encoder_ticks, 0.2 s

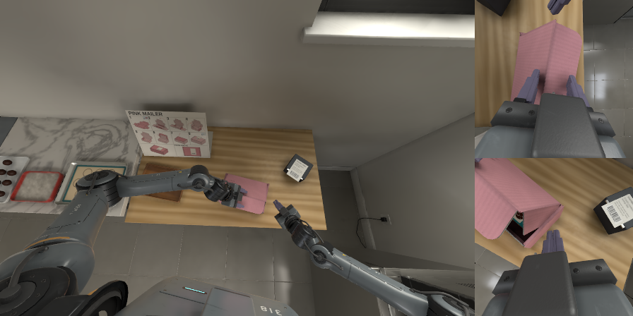R joints 16 55 -85 108 19 -26 28, 338 -161 137, 58 40 -71, 71 -67 20, 1. L joints 37 37 -81 107 -43 -29 37, 320 10 184, 6 -50 -86, -100 4 -9, 56. Torso joints 727. Base. Head 12 69. Camera 215 11 974, 36 7 -93, 21 -98 0
2225,2679,1080,3281,2259,1749,2368,1,2473,2471,1127,3267,1554,1719,2468,56,727,0,0,2048,2184,2829

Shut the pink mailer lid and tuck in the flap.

2371,2651,1118,3220,1918,1768,2461,5,2473,2472,1127,3267,1553,1719,2468,56,727,0,0,2048,2185,2829
